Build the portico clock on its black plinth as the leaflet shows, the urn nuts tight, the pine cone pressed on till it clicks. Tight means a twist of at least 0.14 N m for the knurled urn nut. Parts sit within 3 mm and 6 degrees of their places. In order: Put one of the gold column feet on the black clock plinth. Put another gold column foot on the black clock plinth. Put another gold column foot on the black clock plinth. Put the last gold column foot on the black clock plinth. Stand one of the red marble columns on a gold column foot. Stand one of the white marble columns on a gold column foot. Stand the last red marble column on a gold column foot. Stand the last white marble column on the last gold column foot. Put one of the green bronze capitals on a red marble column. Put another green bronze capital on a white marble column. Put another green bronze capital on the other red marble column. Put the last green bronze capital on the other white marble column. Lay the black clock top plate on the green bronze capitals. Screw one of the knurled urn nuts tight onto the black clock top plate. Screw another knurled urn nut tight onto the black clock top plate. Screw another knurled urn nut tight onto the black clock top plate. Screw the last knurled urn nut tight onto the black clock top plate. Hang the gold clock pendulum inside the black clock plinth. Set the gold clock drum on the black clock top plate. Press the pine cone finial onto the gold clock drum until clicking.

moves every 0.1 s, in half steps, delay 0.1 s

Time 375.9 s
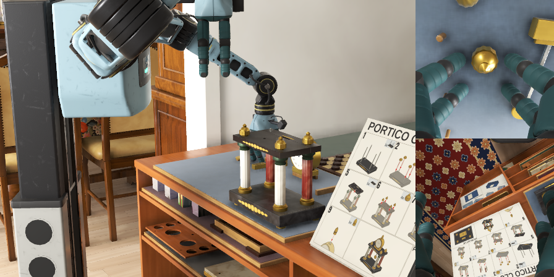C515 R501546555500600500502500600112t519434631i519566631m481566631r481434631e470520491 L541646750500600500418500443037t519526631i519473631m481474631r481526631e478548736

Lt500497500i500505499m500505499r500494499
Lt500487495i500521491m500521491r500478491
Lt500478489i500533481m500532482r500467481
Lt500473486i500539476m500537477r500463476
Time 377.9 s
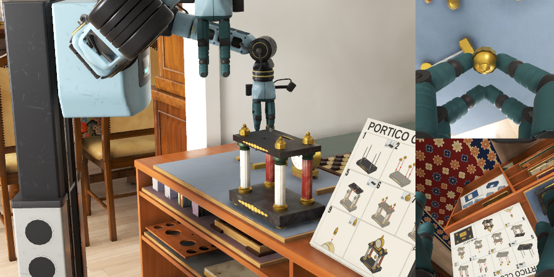C515 R500546555500600500502500600112t519434631i519566631m481566631r481434631e470520491 L537614720500600500514500401017t519516630i519483630m481495626r481505627e466540740

L501462423500420500500
L500464425498418499500
L501464426498418499500
L503466427497420501500e536496492
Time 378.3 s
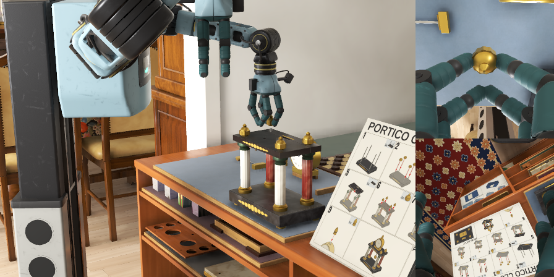C515 R501546555500600500502500600112t519434631i519566631m481566631r481434631e470520491 L538608706500600500560500420017t519516630i519483630m481495626r481505627e470540740

L505466428499420502500t500482493i500530484m500516490r500483490e542494489
L507466429499420502500e546492486
L507468429500420500500
L507468429500420500500i500529485m500516491
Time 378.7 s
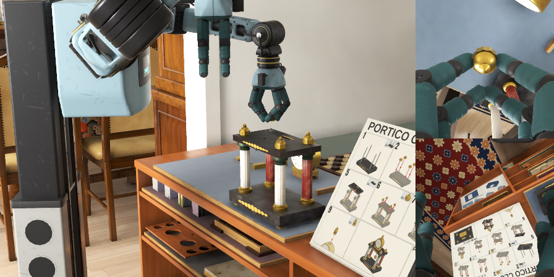C515 R501546555500600500502500600112t519434631i519566631m481566631r481434631e470520491 L539602694500600500591500458017t519517630i519483630m481495626r481505627e478539737

L508468427500420500500
L508468427498418499500t500483493i500528486m500515492r500484491
L506470426498418499500
L507470424498418499500t500484493i500527486m500514492r500485491
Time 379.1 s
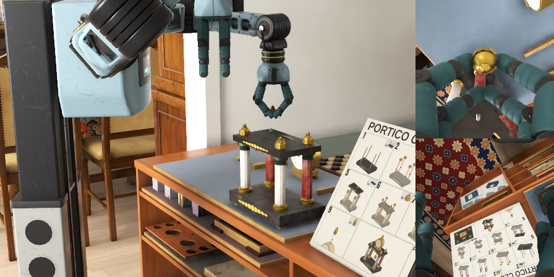C515 R501546555500600500502500600112t519434631i519566631m481566631r481434631e470520491 L541597681500600500600500506017t519517630i519483630m481495627r481505627e487538733

L505472423500420500500t500484494r500486492
L505474419500422500500e559490462
L503484420500428500500i500527487e559492459
L501496426498436499500e550496459
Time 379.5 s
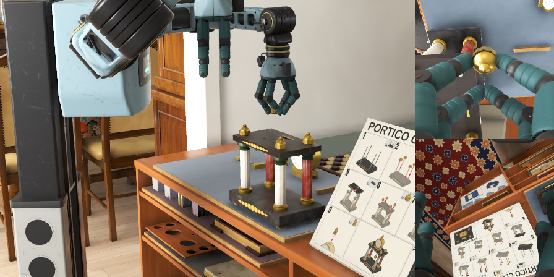C515 R501546555500600500502500600112t519434631i519566631m481566631r481434631e470520491 L542592667500600501585499552017t519517630i519483630m481495627r481505627e497537727

L502512442498448499500e539502466
L501526464497462501500t500484494i500526488m500513493
L500528484499476502500
L498518495498488499500t500485494r500487493
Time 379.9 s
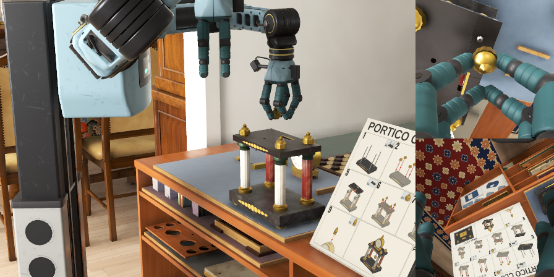C515 R501547555500600500502500600112t519434631i519566631m481566631r481434631e470520491 L543595657500600500566500575018t519517630i519483630m481495627r481505627e502538722

hold
hold
L497498501500500500500i500525488m500512494r500488493
hold
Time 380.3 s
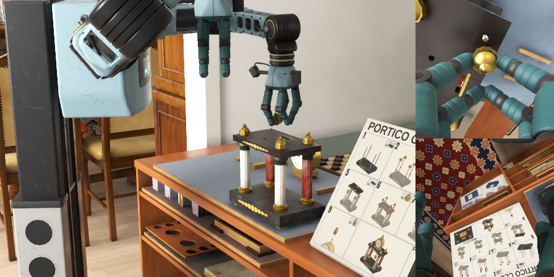C515 R500546555500600500502500600112t519434631i519566631m481566631r481434631e470520491 L543596657500600500563500578018t519517630i519483631m481495627r481506627e502538722

L494498503
L489500508
L485504510
L484506512
L485506510
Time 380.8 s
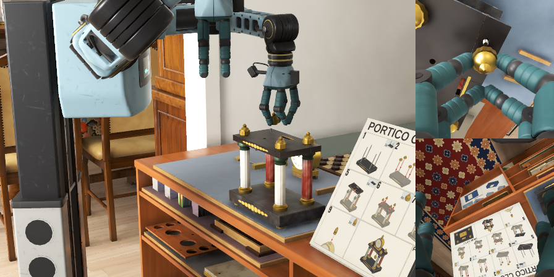C515 R501546555500600500502500600112t519434631i519566631m481566631r481434631e470520491 L541597658500600500563500578018t519517630i519483631m481494627r481506627e501539723

L490506506
L494508503
L497508501
L497510501
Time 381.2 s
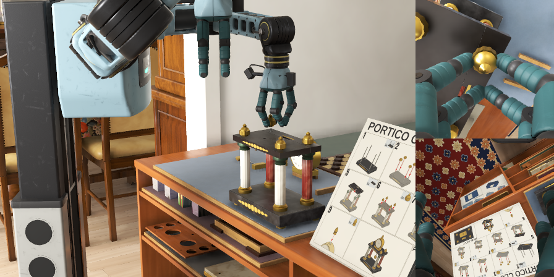C515 R500546555500600500502500600112t519434631i519566631m481566631r481434631e470520491 L540598659500600500563500578018t519517630i519483631m481494627r481506627e500539724

L497510501
L497508501
hold
hold
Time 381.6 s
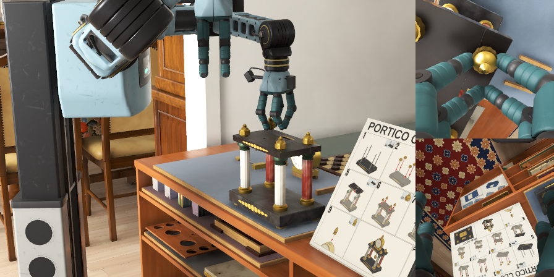C515 R501546555500600500502500600112t519434631i519566631m481566631r481434631e470520491 L540600659500600500563500578018t519517630i519483631m481494627r481506627e500540724

hold
hold
hold
L493498496500530500500
L489498494500564500500
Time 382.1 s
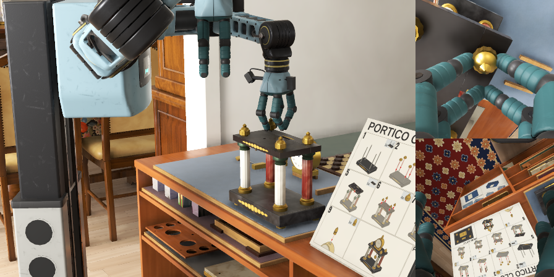C515 R501546555500600500502500600112t519434631i519566631m481566631r481434631e470520491 L540600659500600500566500575018t519517630i519483631m481494627r481506627e500540724

L484498491500596500500
L481498492500614500500
L480500496500622500500e500492500
L478500499500626500500
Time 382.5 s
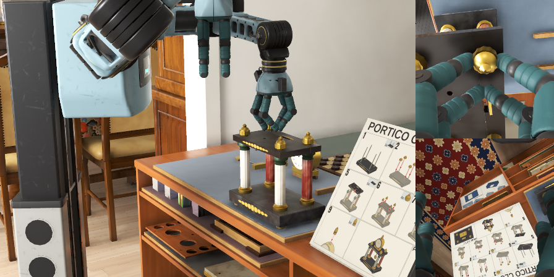C515 R501546555500600500502500600112t519434631i519566631m481566631r481434631e470520491 L537600657500600500598500519018t519517630i519483631m481494627r481506627e500540724

L478498504500628500500
L478498506500628500500
L481498510500628500500
L483498514500628500500
